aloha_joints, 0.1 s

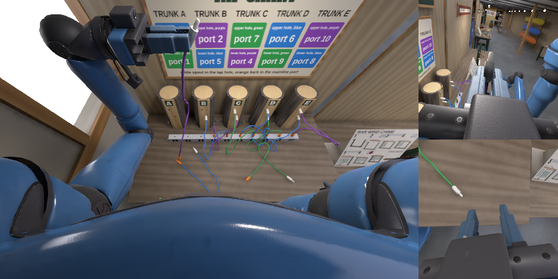R joints 86 -5 130 30 -106 -90, 212 -548 1095, 50 -22 -84, 19 -91 36, 36. L joints 10 46 135 100 -90 1, 397 50 1588, 1 -100 0, -100 -1 0, 15. Torso joints 831. Base. Head 0 62. Camera 95 0 1738, 47 0 -88, 0 -100 0
[0.181, 0.805, 2.348, 1.746, -1.569, 0.010, 0.16, 1.500, -0.096, 2.276, 0.523, -1.843, -1.565, 0.39, 0.831, 0.000, 0.000, 0.000, 0.000, 1.081]

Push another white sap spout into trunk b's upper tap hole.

[0.181, 0.805, 2.349, 1.746, -1.569, 0.010, 0.00, 1.500, -0.096, 2.276, 0.524, -1.843, -1.565, 0.39, 0.831, 0.000, 0.000, 0.000, 0.000, 1.081]
